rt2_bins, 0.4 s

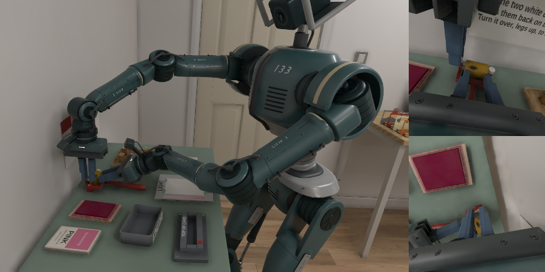R 609 -136 59, 0 1 -100, 90 -43 0, 12. L 562 -165 39, 83 -39 -40, -43 -90 0, 29. Base. Camera 615 698 520, -38 -85 -37, -92 38 7

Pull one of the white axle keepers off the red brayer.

0 127 138 103 128 128 128 255 128 128 128 128 128 128 188 128 128 128
